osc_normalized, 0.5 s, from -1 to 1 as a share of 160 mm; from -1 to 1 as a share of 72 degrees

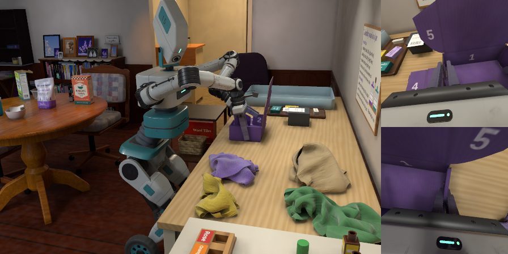R 498 -102 23, 24 1 -97, 4 -100 0, 9. L 505 121 74, 86 4 -51, 4 -100 0, 16. Base. Camera 793 -1705 609, -32 89 -31, 94 33 -3

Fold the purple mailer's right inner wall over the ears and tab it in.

[0.000, 0.000, 0.000, 0.000, 0.000, 0.000, 0.90, -0.271, -0.492, 0.172, -0.005, -0.028, -0.189, 0.76, 0.000, 0.000, 0.000]
